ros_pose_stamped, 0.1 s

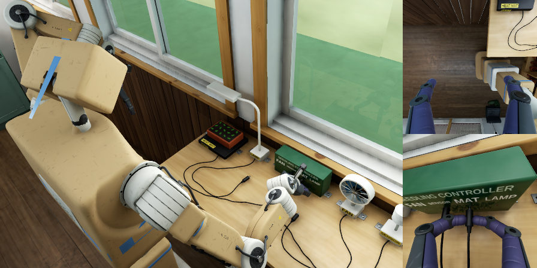R 559 -285 37, 70 14 -70, -4 -97 -24, 8, tips 0 -13 129, 0 12 130. L 277 342 296, 0 0 -100, 0 -100 0, 126, tips 0 75 146, 0 -74 147. Base. Camera -181 -715 1058, 46 59 -66, 71 -69 -13
right_pose: {position: {x: 0.5593, y: -0.2848, z: 0.0365}, orientation: {x: -0.920, y: 0.065, z: -0.373, w: 0.104}}
right_gripper: {position: 0.0084}
right_thumb: {thumb_x: 0.0000, thumb_y: -0.0135, thumb_z: 0.1294}
right_index: {index_x: 0.0000, index_y: 0.0115, index_z: 0.1303}
left_pose: {position: {x: 0.2775, y: 0.3421, z: 0.2957}, orientation: {x: -1.000, y: -0.001, z: 0.001, w: 0.000}}
left_gripper: {position: 0.1261}
left_thumb: {thumb_x: 0.0000, thumb_y: 0.0746, thumb_z: 0.1460}
left_index: {index_x: 0.0000, index_y: -0.0741, index_z: 0.1465}
base: {forward: 0.0000, left: 0.0000, turn_left: 0.000}

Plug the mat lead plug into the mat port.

right_pose: {position: {x: 0.5616, y: -0.2854, z: 0.0364}, orientation: {x: -0.920, y: 0.065, z: -0.373, w: 0.104}}
right_gripper: {position: 0.0000}
right_thumb: {thumb_x: 0.0000, thumb_y: -0.0074, thumb_z: 0.1263}
right_index: {index_x: 0.0000, index_y: 0.0005, index_z: 0.1242}
left_pose: {position: {x: 0.2774, y: 0.3420, z: 0.2957}, orientation: {x: -1.000, y: -0.001, z: 0.001, w: 0.000}}
base: {forward: 0.0000, left: 0.0001, turn_left: 0.000}
